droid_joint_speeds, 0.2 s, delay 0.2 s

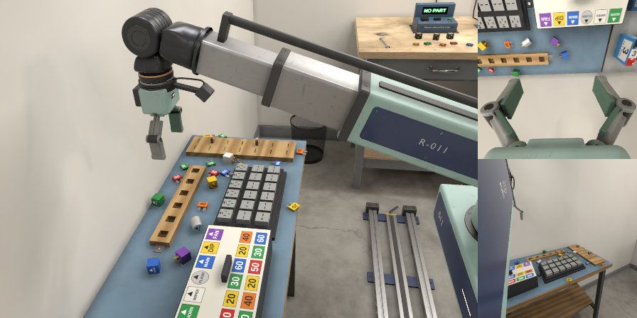R joints 4 108 117 107 0 -108 -4, 700 -45 1172, 0 0 -100, 0 100 0, 96. Torso joints 701. Base. Camera 392 616 1588, 20 -81 -54, -98 -20 -6

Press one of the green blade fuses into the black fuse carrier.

[0.01, 0.00, 0.000, 0.000, 0.00, 0.00, -0.01, 0.00, 0.000, -0.001, -0.135, 0.04]
